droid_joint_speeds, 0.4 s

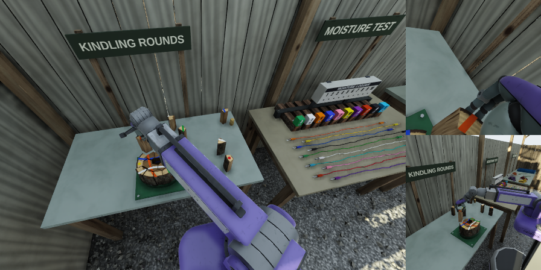R joints -32 96 60 -5 -59 8, 599 346 251, 0 -1 -100, 90 43 -1, 28, tips 14 25 122, 24 67 123, 5 69 123, -8 29 64, -17 31 56. Torso joints 699. Base. Head -12 50. Camera 31 156 874, 63 -14 -77, -21 -98 0

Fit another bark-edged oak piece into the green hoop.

[0.00, -0.19, -0.005, -0.01, 0.19, 0.02, 0.86, 0.000, 0.000, 0.000, 0.000, 0.000, 0.000, 0.000, 0.000, 0.000, 0.000, 0.000, 0.000, 0.000, 0.000, 0.000, 0.000, 0.000, 0.000, 0.000, 0.00, 0.00]
